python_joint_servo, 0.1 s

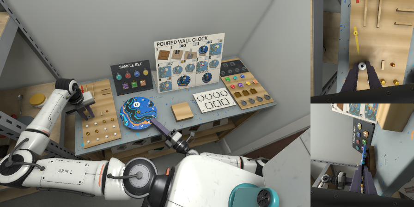R joints 48 0 -103 92 -55 -35 15, 336 309 42, 39 92 0, 0 0 -100, 6. L joints 89 111 -94 95 -90 85 -145, 239 641 25, 0 0 -100, 78 -62 0, 23. Torso joints 346. Base. Camera 23 207 744, 51 16 -85, 36 -93 4
right.servo_j([0.834, -0.003, -1.803, 1.610, -0.966, -0.605, 0.253])
right.gripper.move(0.006)
left.servo_j([1.559, 1.936, -1.648, 1.653, -1.576, 1.481, -2.527])
left.gripper.move(0.023)
torso.move(0.346)
base.move(0.000, 0.000, 0.000)

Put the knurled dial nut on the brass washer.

right.gripper.move(0.000)
left.servo_j([1.559, 1.938, -1.626, 1.656, -1.574, 1.503, -2.526])
left.gripper.move(0.000)
